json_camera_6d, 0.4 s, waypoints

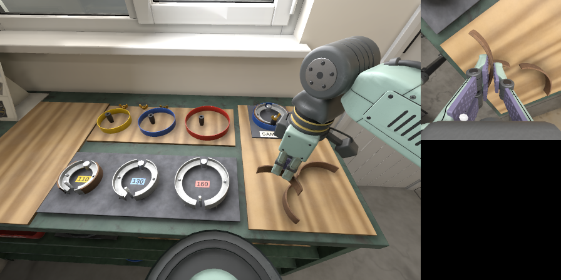R 173 68 427, 1 67 74, 57 -61 54, 7. Base. Camera 492, 0 -67 -74
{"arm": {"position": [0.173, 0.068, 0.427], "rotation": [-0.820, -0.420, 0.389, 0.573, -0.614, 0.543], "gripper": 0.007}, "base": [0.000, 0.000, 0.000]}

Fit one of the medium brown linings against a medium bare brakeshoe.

{"arm": {"position": [0.032, 0.059, 0.436], "rotation": [-0.469, -0.654, 0.593, 0.883, -0.350, 0.311], "gripper": 0.000}, "base": [0.000, 0.000, 0.000]}
